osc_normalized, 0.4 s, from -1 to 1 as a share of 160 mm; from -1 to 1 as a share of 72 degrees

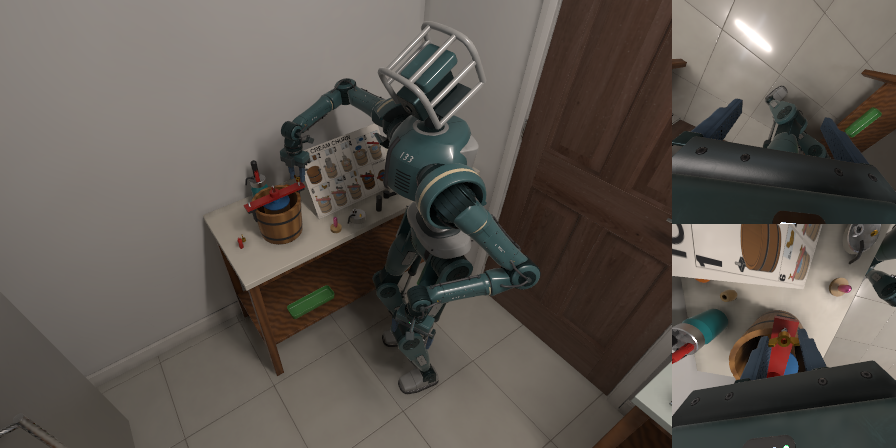R 407 -360 990, 1 -1 -100, -72 70 -1, 38. L 159 302 753, 3 -2 -100, 69 -72 4, 110. Base. Camera 500 973 1939, -13 -73 -68, -97 22 -6

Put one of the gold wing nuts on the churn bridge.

[0.000, -0.001, -0.051, 0.000, 0.000, 0.000, 0.48, 0.000, 0.000, 0.000, 0.000, 0.000, 0.000, -1.00, 0.000, 0.000, 0.000]
